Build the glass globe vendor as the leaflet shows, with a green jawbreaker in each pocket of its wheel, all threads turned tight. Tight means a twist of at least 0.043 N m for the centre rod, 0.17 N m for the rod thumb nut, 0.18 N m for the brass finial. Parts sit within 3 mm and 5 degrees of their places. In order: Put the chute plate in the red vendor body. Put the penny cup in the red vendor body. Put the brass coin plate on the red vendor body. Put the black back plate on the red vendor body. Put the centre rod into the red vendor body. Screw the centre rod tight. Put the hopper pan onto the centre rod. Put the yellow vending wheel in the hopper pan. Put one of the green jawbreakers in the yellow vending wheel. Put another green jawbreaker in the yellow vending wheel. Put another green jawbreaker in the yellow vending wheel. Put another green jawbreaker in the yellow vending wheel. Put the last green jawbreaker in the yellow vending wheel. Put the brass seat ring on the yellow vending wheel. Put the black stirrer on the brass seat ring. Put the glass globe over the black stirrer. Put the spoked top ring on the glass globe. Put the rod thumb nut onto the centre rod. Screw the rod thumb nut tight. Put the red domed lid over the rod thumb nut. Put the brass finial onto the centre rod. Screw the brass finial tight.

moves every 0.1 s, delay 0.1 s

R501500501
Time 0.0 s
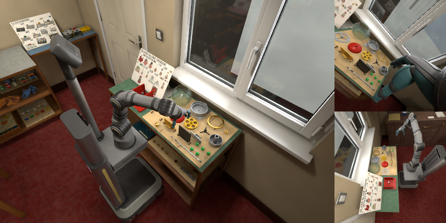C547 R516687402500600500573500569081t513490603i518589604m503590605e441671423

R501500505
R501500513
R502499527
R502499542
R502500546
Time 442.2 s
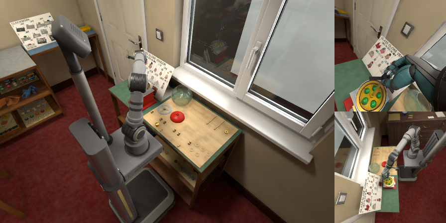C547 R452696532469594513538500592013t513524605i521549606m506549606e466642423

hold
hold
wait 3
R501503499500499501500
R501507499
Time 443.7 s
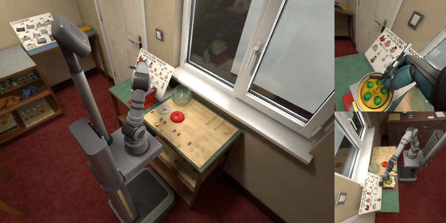C547 R452718532468594511535500594012t514524604i521550606m505549605e469645429

R501547498
R501537498
R501525498t500509498
R501515498
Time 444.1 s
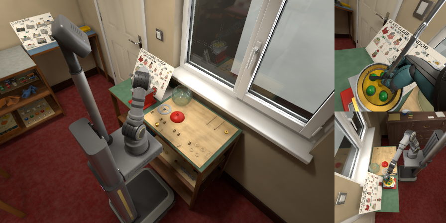C547 R452733532468594512535500594012t514524604i521550606m505549605e468648435

R501508498
hold
hold
hold
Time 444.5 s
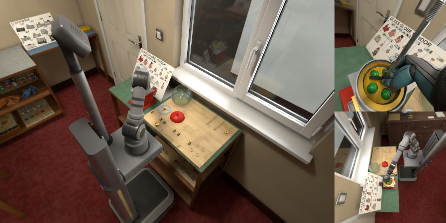C547 R452736532468594512535500594012t513525604i521550606m505549605e467649436

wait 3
R502501499500499500500
R502501499500497500500
R501501499500496500500t499509498m500495498
R501500499500494500500
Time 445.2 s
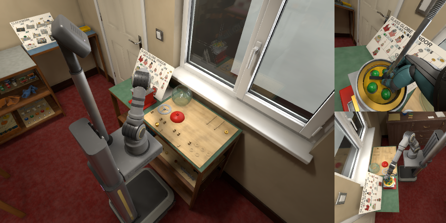C547 R452736532468594511532500595012t513524604i521550606m505549605e469649436

R501499499500495500500
R502499499500496500500
R502499499500497500500
hold
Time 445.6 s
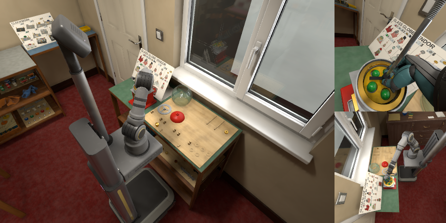C547 R452736532467594509528500596012t512525605i521550606m505549606e472650436

hold
hold
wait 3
R501500498500501500500
R501500498500502500500
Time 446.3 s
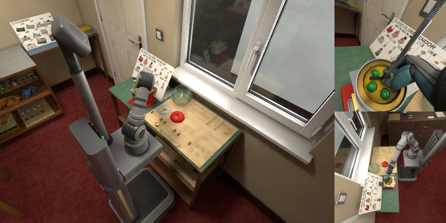C547 R452736532467594509527500596012t512525605i521550606m505549606e472650436

R501500498500503500500
R501500498500505500500
R502500498500506500500
R501499498500506500500
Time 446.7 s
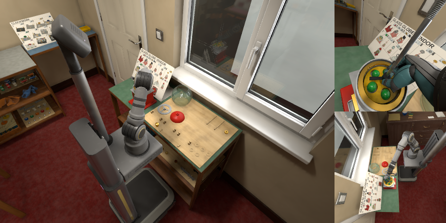C547 R452736532468594511531500595012t512525604i521550606m505549606e469649436

R502499498500505500500
hold
R502499498500502500500
hold
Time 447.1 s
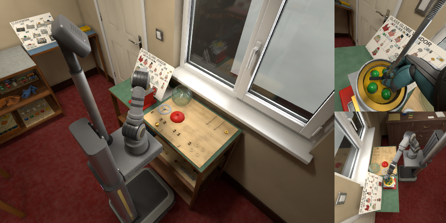C547 R452736532468594512535500594012t512525604i521550606m505549606e467648436

hold
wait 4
Rt500504499i499495498m500497499
Rt500499500i500499500m500499500
Ri500501500m500501500
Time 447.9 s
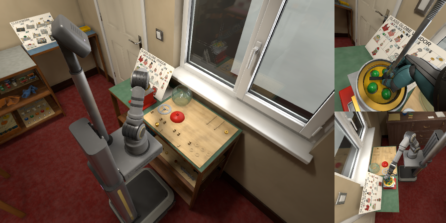C547 R452736531468594512536500593013t512524605i521551606m505550606e466648436

Rt500498500i500501500m500502500
Rt500498500i499502500m500503500
Rt500497500m500503500
Rt500493500i500510499m500510500
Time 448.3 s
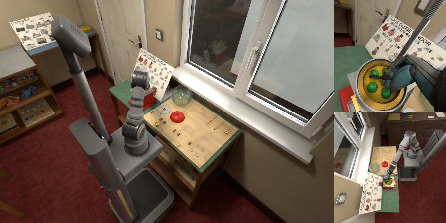C547 R452736531468594512536500593018t512522605i521554606m505552606e466648436

Rt500495500i499510498m500509499
Rt500498500i499506499
Ri499501500
hold
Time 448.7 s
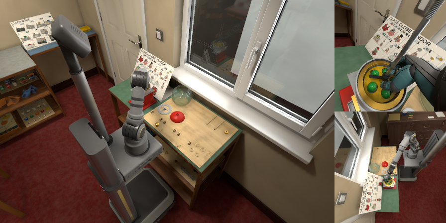C547 R452736531468594512536500593031t512518605i520561605m505561605e466648436

Ri500499500
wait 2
Rt501505500i500495500m500496500
hold
Rt500505500i500495500m500496500
Rt500505500i500495500m500496500
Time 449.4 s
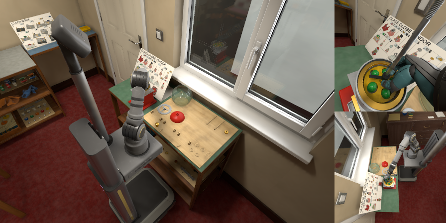C547 R452736531468594512536500593022t513523605i520556605m505557605e466648436

Rt500504500i500495500m500496500
Rt500505500i500495500m500496500
R501500500t500499500i500500499m500496500
Ri500500499m500496500
